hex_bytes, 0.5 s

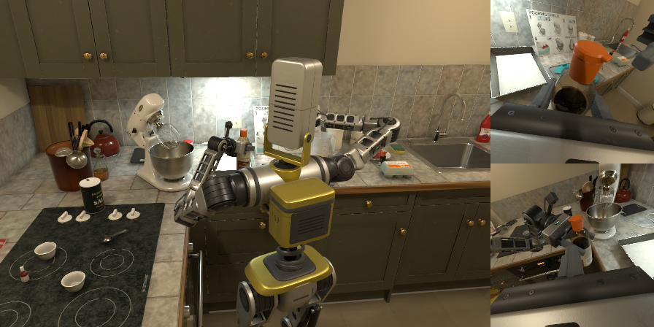R 95 503 1383, -94 34 -2, -3 0 100, 0. L 9 573 1415, 54 34 77, 82 0 -57, 59. Base. Camera 842, 0 42 91, 100 -1 0

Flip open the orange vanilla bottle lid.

800800800800800800FFF85995199A78B7FF8208DE800800800
